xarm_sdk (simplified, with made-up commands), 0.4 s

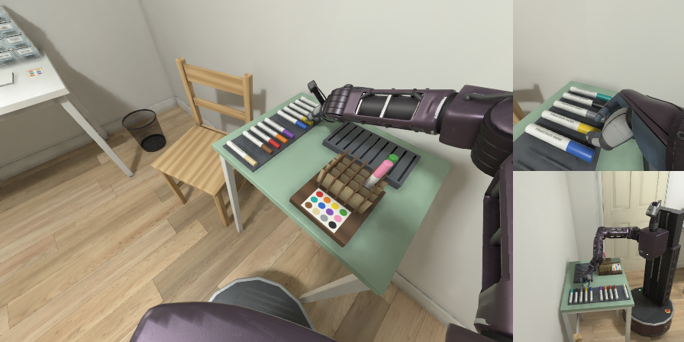R 670 -10 38, 29 51 -81, 86 -50 -1, 11, tips 13 23 104, 12 56 106, 6 36 62, -9 34 56, -18 33 50. Base. Camera 123 20 409, 59 17 -79, 28 -96 0
arm.set_servo_cartesian([670.2, -9.6, 37.9, -179.5, -36.1, 59.5])
arm.set_gripper_position(112)
arm.move_thumb(12.7, 23.1, 104.3)
arm.move_index(12.3, 56.2, 105.9)
arm.move_middle(5.6, 36.4, 62.4)
arm.move_ring(-8.8, 33.5, 55.7)
arm.move_little(-18.3, 33.2, 49.7)
base.move(0.0, 0.0, 0.0)

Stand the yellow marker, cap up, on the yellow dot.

arm.set_servo_cartesian([670.7, -9.9, 17.7, -180.2, -36.1, 59.9])
arm.set_gripper_position(114)
arm.move_thumb(12.6, 23.2, 104.3)
arm.move_index(12.1, 55.9, 105.8)
arm.move_middle(5.5, 36.5, 62.0)
arm.move_ring(-8.4, 33.6, 55.2)
arm.move_little(-18.0, 33.3, 50.4)
base.move(0.1, 0.2, 0.0)
